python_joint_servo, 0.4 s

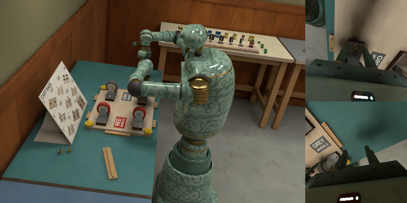R joints 95 77 -76 125 -127 121 24, 392 -347 157, 1 0 -100, -30 -96 0, 52. L joints 92 -2 -92 98 118 -109 46, 361 -87 69, -1 0 -100, 100 0 -1, 45. Torso joints 286. Base. Camera 306 1670 1073, -1 -86 -50, -99 -6 12
right.servo_j([1.654, 1.345, -1.330, 2.180, -2.222, 2.108, 0.417])
right.gripper.move(0.052)
left.servo_j([1.607, -0.033, -1.599, 1.719, 2.062, -1.900, 0.798])
left.gripper.move(0.045)
torso.move(0.286)
base.move(0.000, 0.000, 0.000)

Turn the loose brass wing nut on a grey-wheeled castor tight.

left.servo_j([1.580, -0.032, -1.610, 1.716, 2.025, -1.885, 0.787])
left.gripper.move(0.009)
